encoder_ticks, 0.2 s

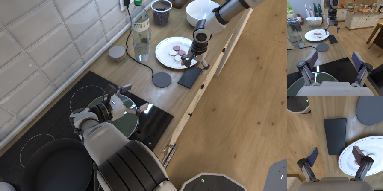R joints 135 33 103 -43 -34 -77, 516 -433 60, 0 0 -100, 100 -2 0, 96. L joints 109 -16 58 80 -87 -131, 607 -111 172, -33 -91 -26, -94 34 0, 96. Torso joints 703. Camera 373 155 729, 33 -42 -85, -83 -55 -5
3582,2421,3218,1563,1656,1177,96,3283,1861,2708,2954,1060,558,96,703

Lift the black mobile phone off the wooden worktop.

3558,2400,3221,1577,1686,1180,86,3282,1862,2706,2954,1059,558,96,703
